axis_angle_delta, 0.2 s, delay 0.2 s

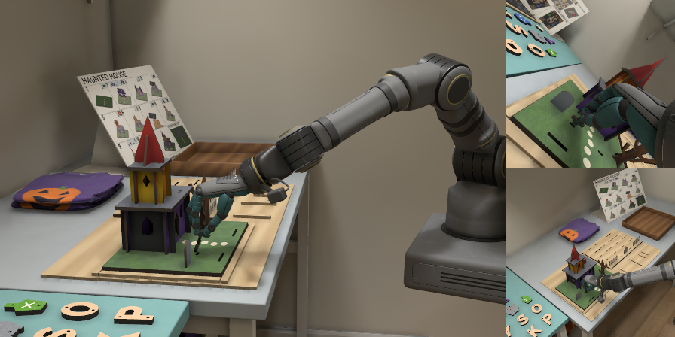R 457 487 64, 33 9 -94, 89 31 34, 0, tips 13 32 105, 18 45 106, 3 45 106. Base. Camera -58 1367 415, 42 -88 -23, -90 -43 -1

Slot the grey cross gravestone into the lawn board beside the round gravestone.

position: 0.0 0.0 -0.1; rotation: 0.25 0.90 -0.35 3.2; gripper: 0.0; thumb: 0.1 0.6 -0.2; index: -0.1 -0.4 -0.1; middle: 0.0 -0.3 -0.1
base: 0.0 0.0 0.0
